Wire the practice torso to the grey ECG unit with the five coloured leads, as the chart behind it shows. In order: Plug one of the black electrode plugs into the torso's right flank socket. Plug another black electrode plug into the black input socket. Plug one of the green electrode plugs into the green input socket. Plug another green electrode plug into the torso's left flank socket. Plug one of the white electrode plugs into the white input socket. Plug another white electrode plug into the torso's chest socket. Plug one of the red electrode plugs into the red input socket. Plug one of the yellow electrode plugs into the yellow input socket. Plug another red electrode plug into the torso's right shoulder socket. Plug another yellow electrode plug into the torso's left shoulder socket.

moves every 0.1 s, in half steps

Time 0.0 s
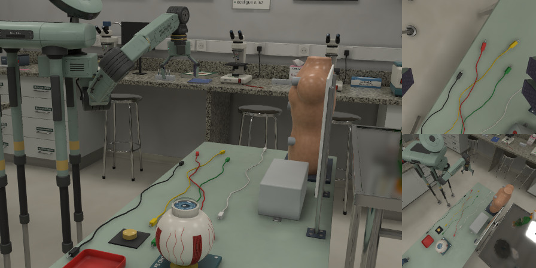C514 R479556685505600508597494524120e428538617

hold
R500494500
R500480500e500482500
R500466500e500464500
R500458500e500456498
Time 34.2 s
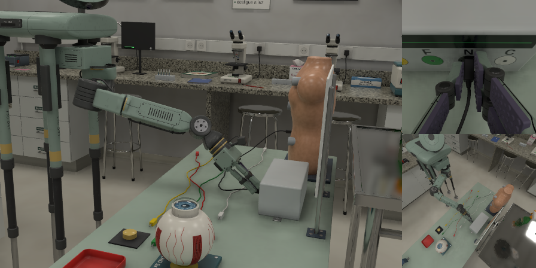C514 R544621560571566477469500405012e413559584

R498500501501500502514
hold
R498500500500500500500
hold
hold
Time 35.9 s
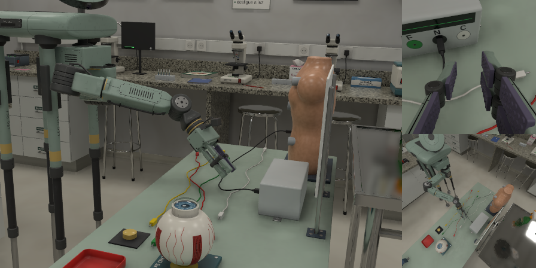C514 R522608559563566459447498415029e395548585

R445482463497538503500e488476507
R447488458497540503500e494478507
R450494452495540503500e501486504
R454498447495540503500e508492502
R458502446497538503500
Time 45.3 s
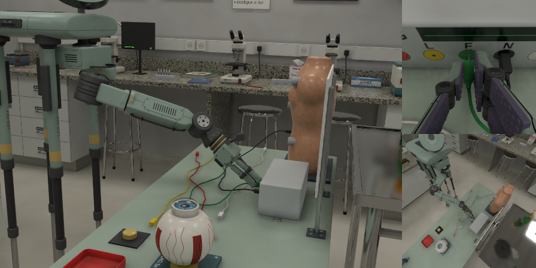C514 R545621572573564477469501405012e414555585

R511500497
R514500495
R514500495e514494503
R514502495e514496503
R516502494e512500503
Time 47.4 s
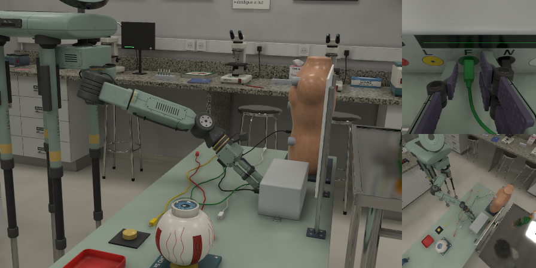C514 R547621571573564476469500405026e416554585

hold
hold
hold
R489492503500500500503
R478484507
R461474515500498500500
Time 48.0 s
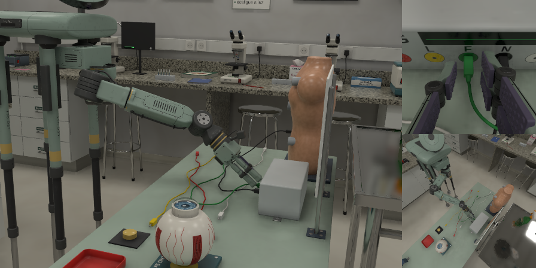C514 R544619572573564476469500405029e414552585

R450466525500494500500
R440460532498482501500
R440460540497470503500e431464505
R445464546497464503500e430490501
R455470548499462504500e438506499
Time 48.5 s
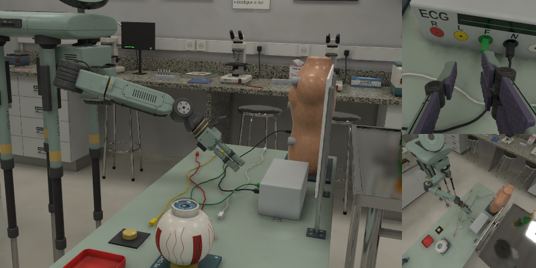C514 R530609582576565490489497401029e398545586

R460476554497460503500
R466480560498460501500
R474486563498460501500
R479490565497460503500
R484494570497460503500
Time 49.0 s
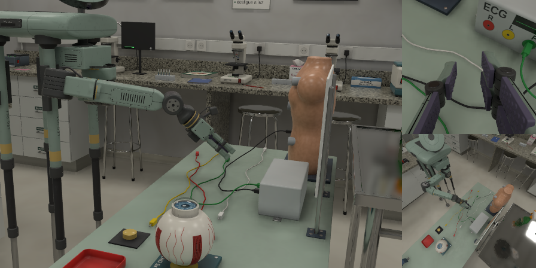C514 R522605598573567514524494403029e388551585

R490498570496462501500
R496504571496460501500
R501506570496462501500
R503508571498462501500
R503510571498462501500
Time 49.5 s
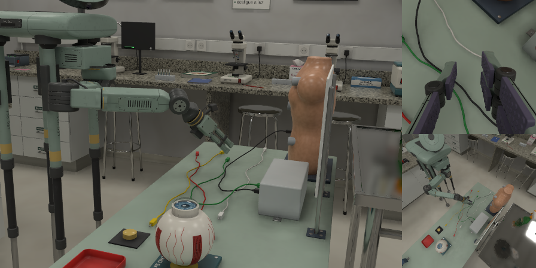C514 R522606616564569535555491417029e392561583

R504512567496462501500
R503512569496462499500
R503514569496462499500
R503518569496462499500
R505520569496462499500
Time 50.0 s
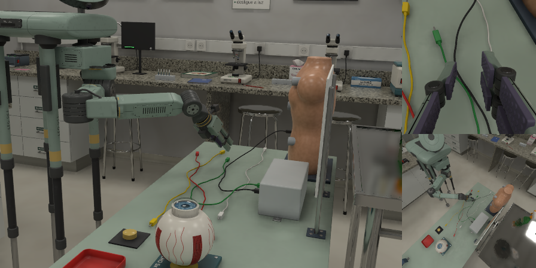C514 R523610634549570552580488441029e403569582

R506522567494464499500
R506524567496464499500
R507526570496464499500
R508530566496472499500
R505530561499482498500
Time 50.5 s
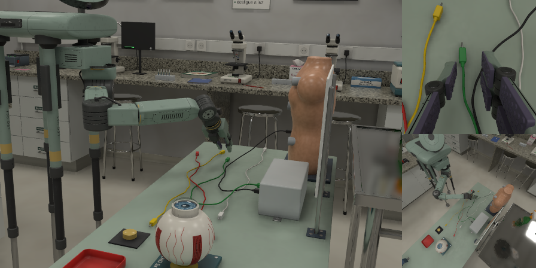C514 R525617652533572561593485467029e418575584

R503524546500492498500
R503516530500498500500
R502508515
hold
hold
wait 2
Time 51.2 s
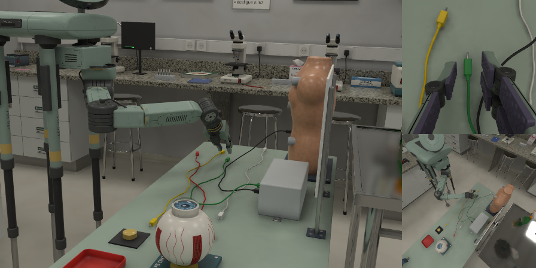C514 R525620657532572562594485469029e422576585

R501510502
R504520507
R507532512500498500500
R509536515
R509536515
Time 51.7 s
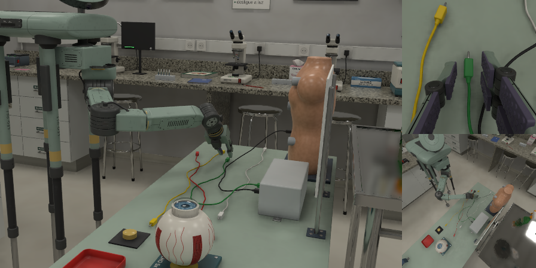C514 R527625659531572562594485470029e424579586

R509530513
R506520508
R503512503
hold
R500502500
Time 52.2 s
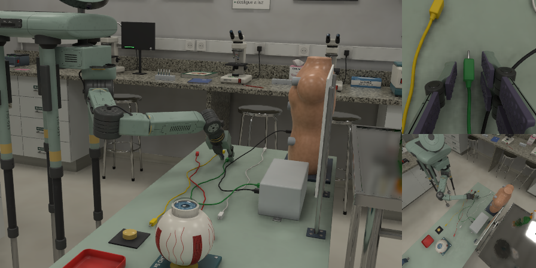C514 R528630661531572562594485470029e426581587

R500500500500500500471
hold
R500500500
hold
hold
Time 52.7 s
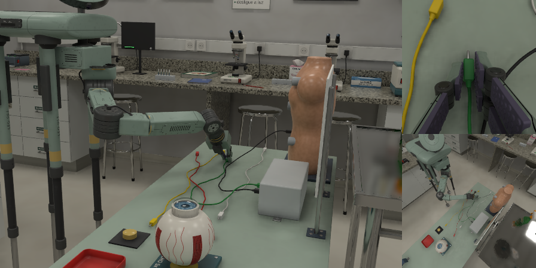C514 R528630661532571562594485470013e426582587

hold
hold
hold
hold
hold
R500488500
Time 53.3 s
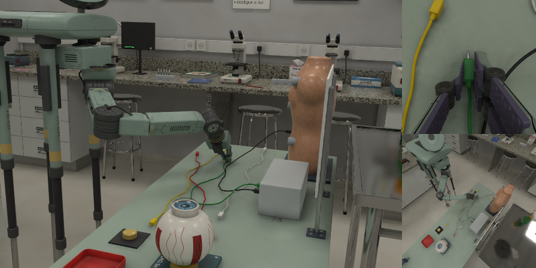C514 R528630661531571563594485470012e426582587

R500472500
R502454499500510500500
R503448497501520502500
R505444497501530502500
R505448495501536502500
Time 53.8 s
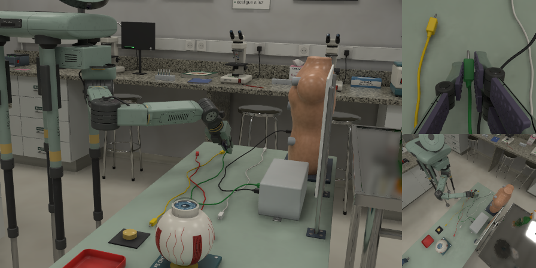C514 R529619661538572558590486458012e424573586

R508450494503538503500
R511452490503540503500e485418502
R514454487503540503500
R516456486503540503500
R521460481503540503500
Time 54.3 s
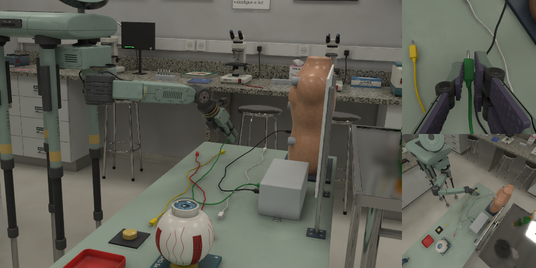C514 R531607658554572543570490429012e420552587

R527466476501540502500
R531472475502540500500e509458515
R533478475504540501500e515486508
R537484474504540501500e522506503
R540488473504540501500e531506508
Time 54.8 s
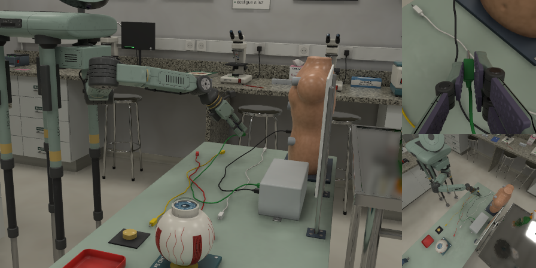C514 R540600651565572523540493409012e423543590

R541492475504540501500e534496513
R543494478504540501500
R544496480502540500500
R546498481502542500500
R546502483504540499500e555522518
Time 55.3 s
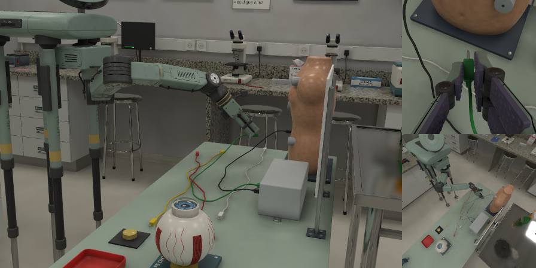C514 R551599645569572501505496400012e434541595

R547504485504540499500e558536517
R548506483502540499500
R550504484502538499500
R552506482502528500500
R552510482502518500500
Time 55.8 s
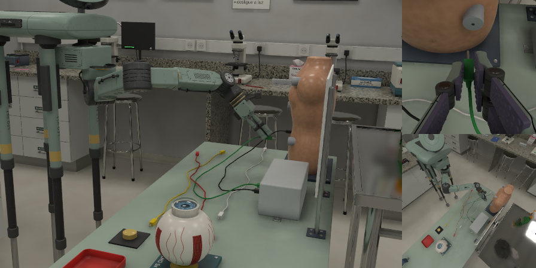C514 R564600641567572481473500404012e449546601

R541508486
R527504492
R513500497
hold
hold
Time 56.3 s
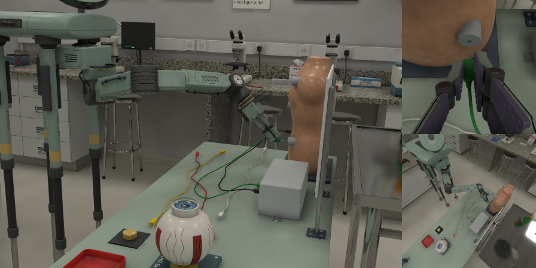C514 R570601639566572479470500405012e454548604

hold
R505500497500504500500
R509500496500506500500
R511500497500506500500
R511498497
R509498496
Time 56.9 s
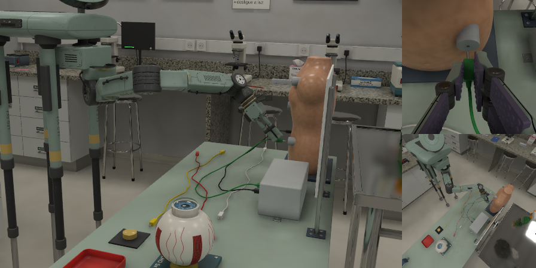C514 R572601638565572477466500406012e456549605

R509500496
R507500498
R507500498
R507500498
R507500498
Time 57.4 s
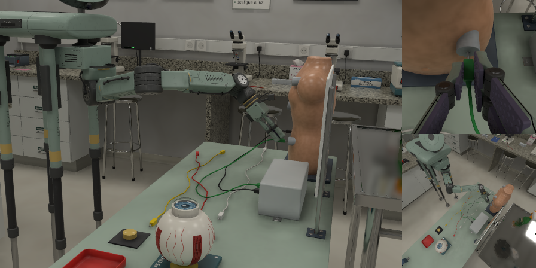C514 R574601637565572477467500406012e457549606

hold
hold
hold
R507502498
R512502495
R514502493
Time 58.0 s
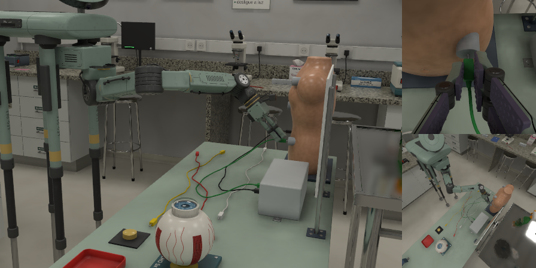C514 R575601637565572477467500406012e457549606

R514502493
R515502491
R517504492
R517504490
R515504491499502498500
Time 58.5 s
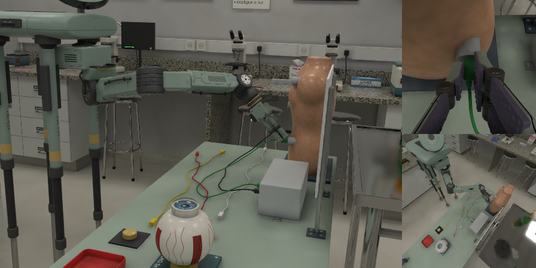C514 R577601637565573478467500406012e458550607

hold
hold
R505502495
R500502498
R498502500
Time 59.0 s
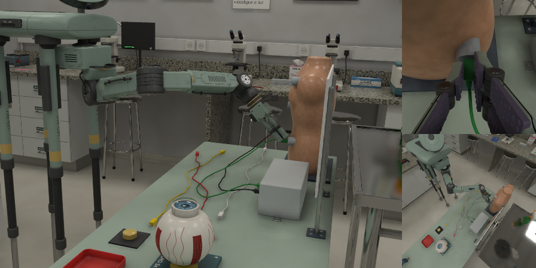C514 R577601637565573477466500406012e458550607

R496500499
hold
hold
R498500500500500502514
hold
